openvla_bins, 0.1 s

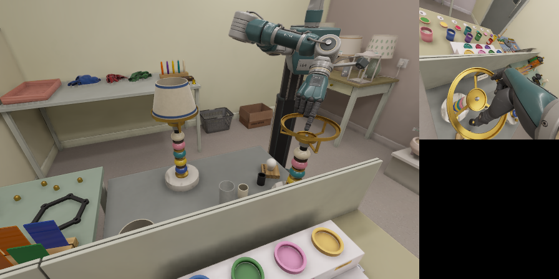R 324 -62 657, 1 86 51, -54 43 -72, 72, tips 15 -12 123, 15 105 124, 6 44 74, -10 40 66, -21 39 60. Base. Camera 659, -1 -86 -52

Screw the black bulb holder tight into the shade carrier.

122 121 127 128 122 124 174 128 134 129 127 122 130 128 128 128 128 128 128 128 128 128 128 128 128
